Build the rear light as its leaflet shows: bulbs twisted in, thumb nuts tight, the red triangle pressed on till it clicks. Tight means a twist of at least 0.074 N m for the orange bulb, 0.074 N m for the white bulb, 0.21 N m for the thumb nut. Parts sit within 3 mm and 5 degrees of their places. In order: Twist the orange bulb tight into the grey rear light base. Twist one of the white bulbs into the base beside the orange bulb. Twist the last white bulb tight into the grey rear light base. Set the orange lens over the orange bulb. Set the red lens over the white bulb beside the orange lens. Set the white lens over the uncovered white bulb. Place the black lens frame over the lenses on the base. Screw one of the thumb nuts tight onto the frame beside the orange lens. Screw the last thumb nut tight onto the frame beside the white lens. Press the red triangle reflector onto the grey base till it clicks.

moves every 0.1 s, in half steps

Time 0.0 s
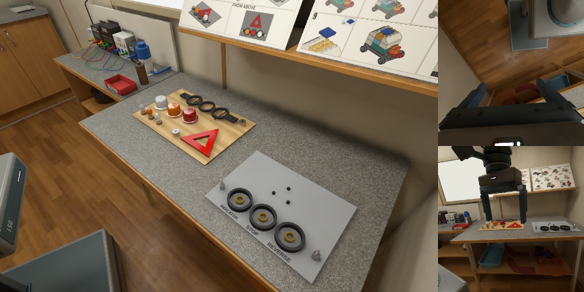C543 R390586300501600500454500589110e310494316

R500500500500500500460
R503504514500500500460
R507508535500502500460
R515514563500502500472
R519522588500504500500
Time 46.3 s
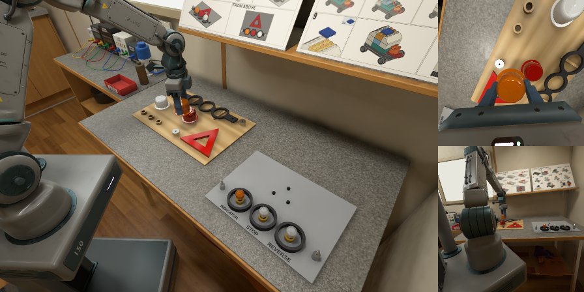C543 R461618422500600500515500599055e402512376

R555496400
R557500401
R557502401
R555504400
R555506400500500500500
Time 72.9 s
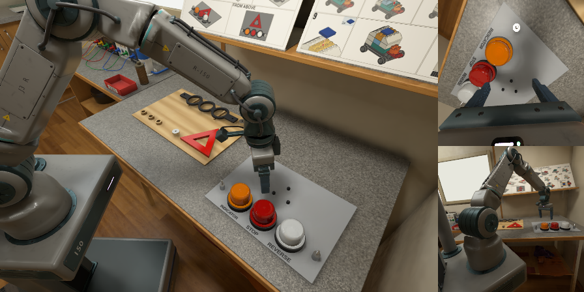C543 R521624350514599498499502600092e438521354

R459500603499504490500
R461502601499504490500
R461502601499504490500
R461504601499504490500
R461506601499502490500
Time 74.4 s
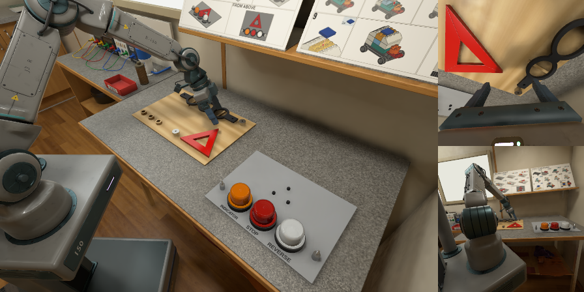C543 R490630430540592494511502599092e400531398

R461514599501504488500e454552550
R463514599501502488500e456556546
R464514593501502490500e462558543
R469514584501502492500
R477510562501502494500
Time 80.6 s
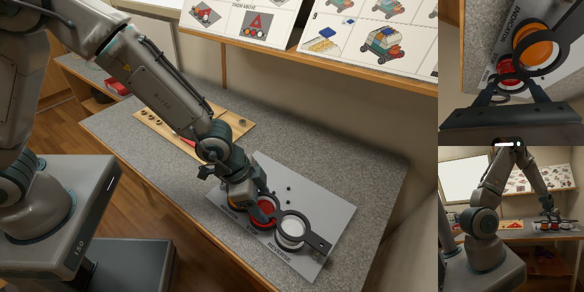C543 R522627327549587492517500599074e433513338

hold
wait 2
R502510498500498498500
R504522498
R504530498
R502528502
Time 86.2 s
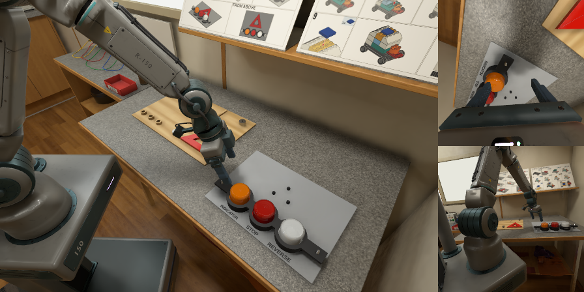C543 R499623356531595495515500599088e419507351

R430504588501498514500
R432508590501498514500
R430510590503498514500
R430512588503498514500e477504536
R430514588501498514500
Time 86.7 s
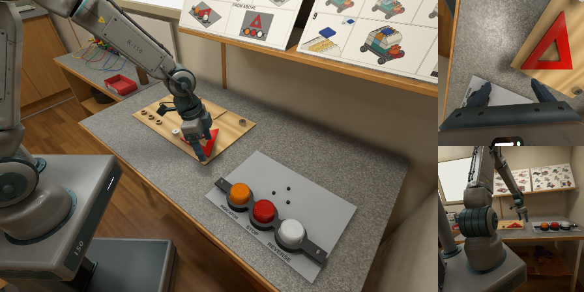C543 R483625377521598497514501599088e411506359

R432516589501498514500
R432516589503498514500
R432518589503498514500
R430520588503498514500
R430520586503498514500
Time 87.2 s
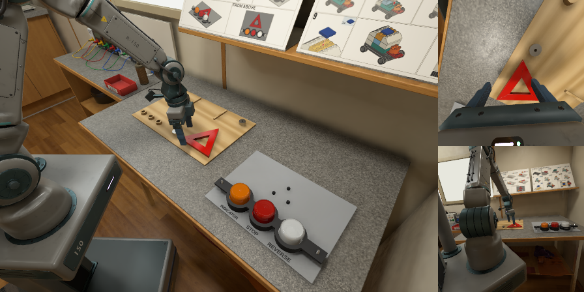C543 R462630403507600498512501599088e407509368

R437518581503498512500
R443518575503498512500
R457514557501500510500
R473510536501500506500
R487504515
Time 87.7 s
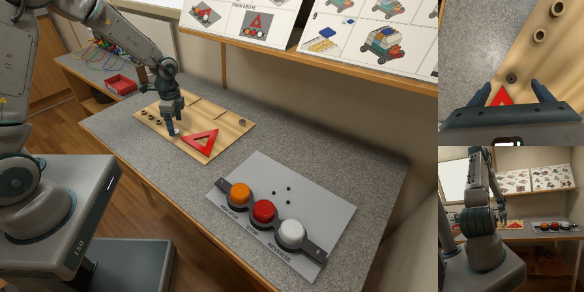C543 R451634417499600499511501599088e406513376

hold
R500500500
R500500500
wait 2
R498518498500498498460
R496538496500498498460
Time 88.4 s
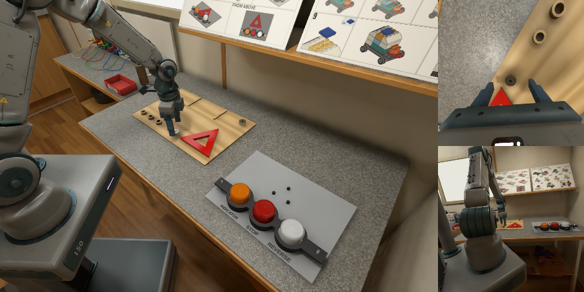C543 R451635418499600500510500599076e406514376

R496542498500498498466
R500530498
R500516500
R500506500
hold
hold
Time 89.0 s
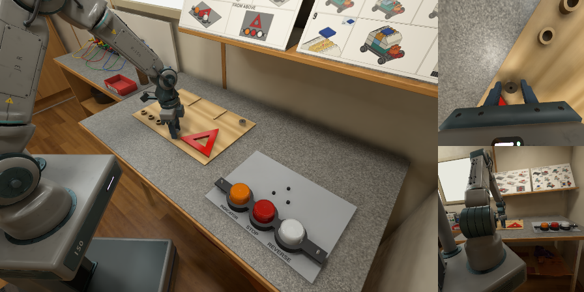C543 R450642417500600500509500600042e408516379

hold
R500500500500500500482
hold
hold
R500498500500500500494
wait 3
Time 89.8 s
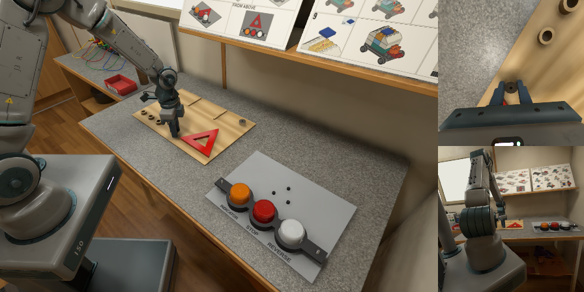C543 R450642417500600500509500600027e408516379

R505482492502498500500
R512464481502494500500
R530454456500484500500
R544460434498476502500
R555470418500472502500
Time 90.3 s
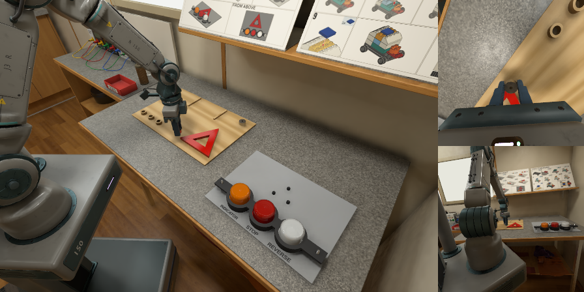C543 R456634409500600500499500600027e409512371

R558478415500470500500
R558482413500468500500
R558484413500468500500
R560484413500468500500
R560484413500468500500
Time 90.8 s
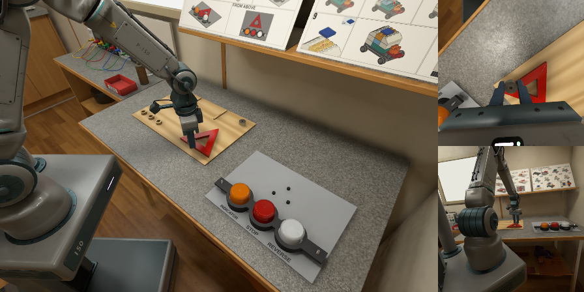C543 R471629387500600501471499596027e417508357

R558484415500468500500
R558484413500468500500e523500462
R558484413500468500500
R558486415500468500500
R555486420500470500500
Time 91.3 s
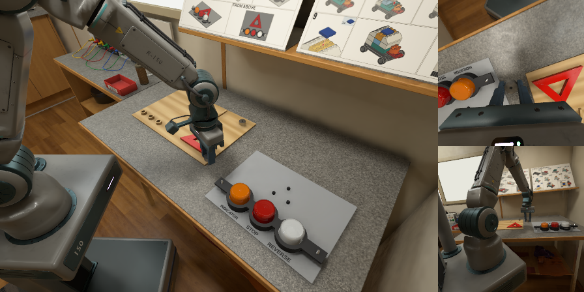C543 R486625364500600501445499583027e424508346

R548488430500474500500
R535490449498480500500
R523494466498488498500
R512496483500494498500
hold
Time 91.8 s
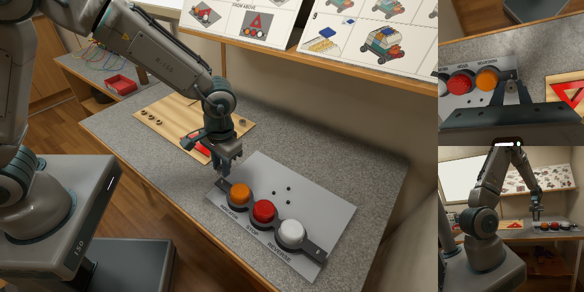C543 R495623352500600500432500574027e427509341

hold
hold
hold
hold
hold
R498520502
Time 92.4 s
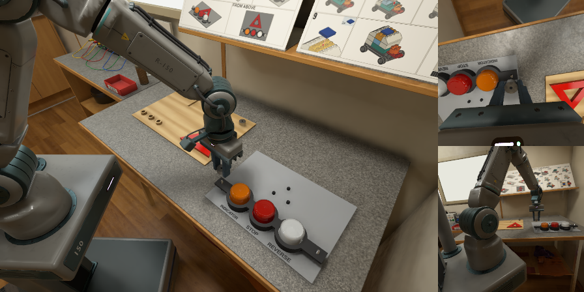C543 R495623352500600500432500574027e427509341

R498542502
R498548502
R498538502
R498528500
R500522500
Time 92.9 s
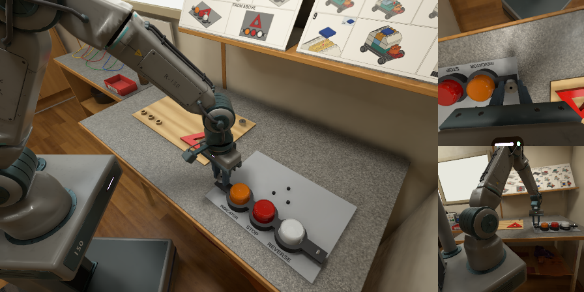C543 R495633352500600500432500574027e433513342

hold
hold
hold
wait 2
R500502500500520502500
R500502500500558502500
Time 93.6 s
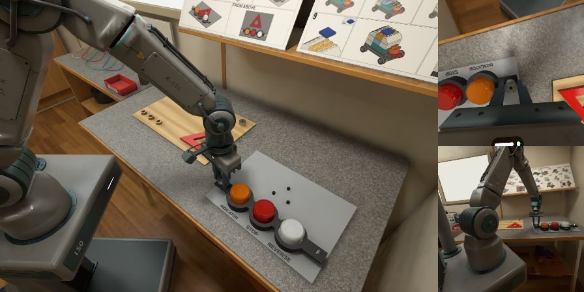C543 R495634352500600500440500580027e433513343

R500502500500586500500
R500502500500596500500
R500500500500598500500
R500500500498598500500
R500502500498598500500
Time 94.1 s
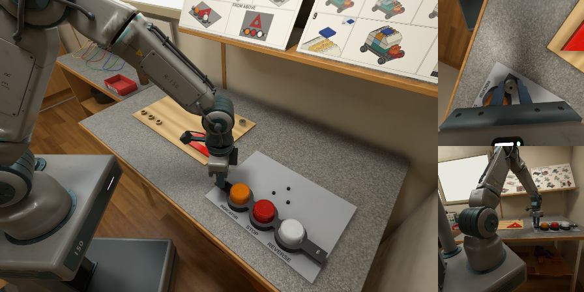C543 R495634352500600500521500598027e432514350

R500502500498598500500
R500500500498598500500
R500502500498596500500
R500502500498596500500
R500502498498596500500
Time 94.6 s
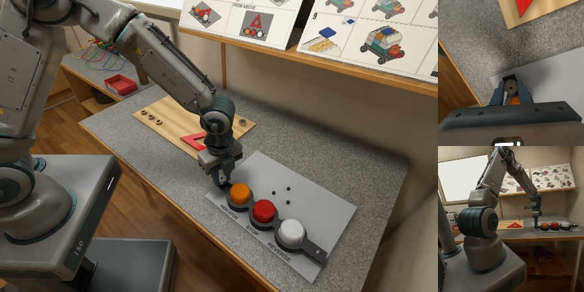C543 R495634352500600501589500546027e430516358

R498500498498596500500
R498502498498596500500
R498502498498598500500
R498502498498598500500
R498500498498596500500
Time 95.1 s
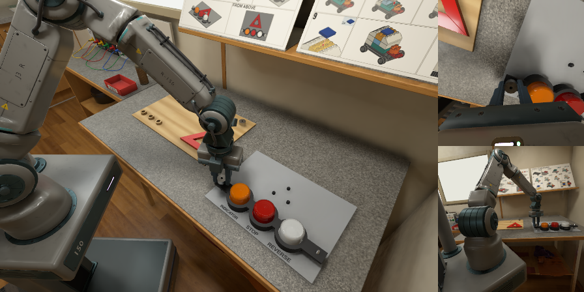C543 R495634352500600500592500461027e428519366

R498502498500596500500
R498502498500596500500
R498502498498596502500
R498500498498598502500
R498502498498594500500
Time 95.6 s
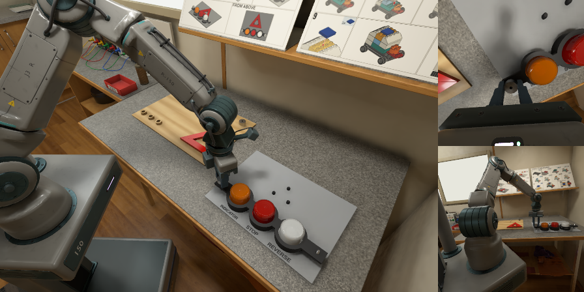C543 R495635352500600501530501405027e427525375

R498502498500562500500
hold
R498500498498504500500
hold
hold
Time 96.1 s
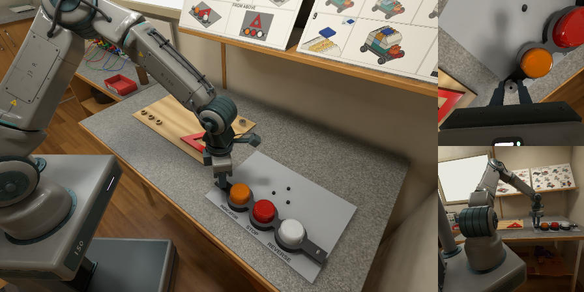C543 R495635352500600500511500401027e427526378

R498500498500492500510
R498502498500480500508
R500502500500446500500
R500500500500412500500
R500498500500394502500
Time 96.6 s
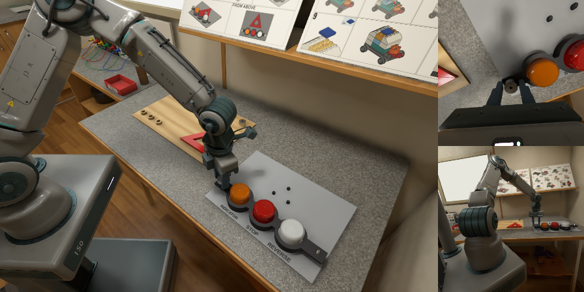C543 R494635352500600500554500416035e427524374

R500500500500390500500
R500500500500390500500
R500500500502390500500
R500500500502390502500e507486464
R500500500502390502500
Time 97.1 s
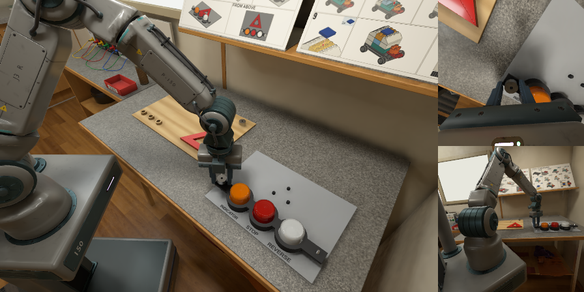C543 R494635352499600500600501499035e429519364

R500498500500390500500
R500498498502390500500
R500500500502390500500
R500502500502390500500
R498500500500390500500
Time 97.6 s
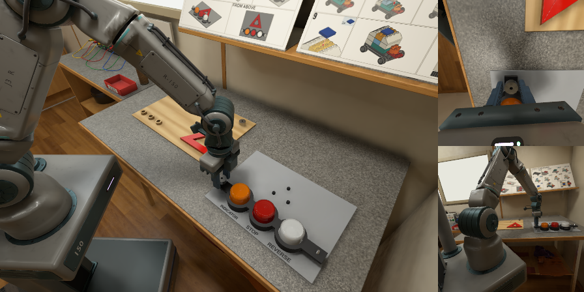C543 R494635352500600500563500577035e431515353

R500500500500390500500
R500500500502390500500
R500500500502390502500
R500500500500390500500
R500500502500390500500e506498474
